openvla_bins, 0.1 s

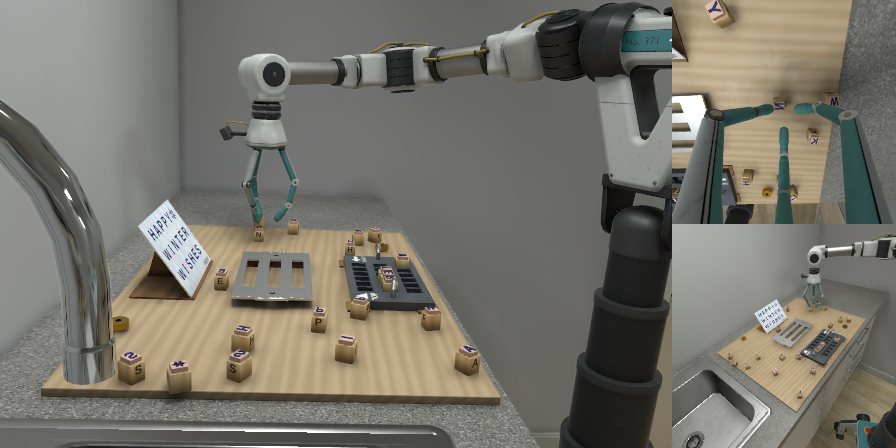R -151 -18 1229, -5 97 25, 47 -20 86, 37, tips 0 -25 200, 22 12 200, -22 13 200. Base. Camera 360, 5 -97 -25

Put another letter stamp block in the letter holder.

128 128 128 128 128 128 54 128 128 128 128 128 128 128 128 128 128 128 128
